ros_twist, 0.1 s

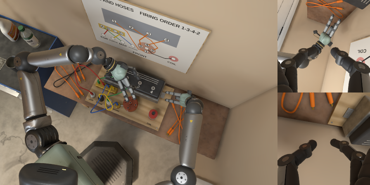R 760 -54 178, 29 35 -89, -71 70 4, 26, tips 0 -23 145, 23 100 132, 0 21 147, -23 102 130. L 569 142 396, 34 -69 -64, 80 56 -19, 26, tips 0 23 145, 23 -103 129, 0 -21 147, -23 -99 133. Base. Camera 349 -110 1309, 20 22 -96, 73 -68 0

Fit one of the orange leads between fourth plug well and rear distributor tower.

right_twist: {linear: {x: 0.056, y: -0.037, z: -0.200}, angular: {x: -0.23, y: 0.21, z: -0.28}}
right_gripper: {position: 0.026}
right_thumb: {thumb_x: 0.000, thumb_y: 0.000, thumb_z: 0.000}
right_index: {index_x: 0.000, index_y: 0.000, index_z: 0.000}
right_middle: {middle_x: 0.000, middle_y: 0.000, middle_z: 0.000}
right_ring: {ring_x: 0.000, ring_y: 0.000, ring_z: 0.000}
left_twist: {linear: {x: 0.000, y: 0.005, z: 0.000}, angular: {x: 0.00, y: 0.00, z: 0.00}}
left_gripper: {position: 0.026}
left_thumb: {thumb_x: 0.000, thumb_y: 0.000, thumb_z: 0.000}
left_index: {index_x: 0.000, index_y: 0.000, index_z: 0.000}
left_middle: {middle_x: 0.000, middle_y: 0.000, middle_z: 0.000}
left_ring: {ring_x: 0.000, ring_y: 0.000, ring_z: 0.000}
cmd_vel: {linear: {x: 0.000, y: 0.000}, angular: {z: 0.00}}
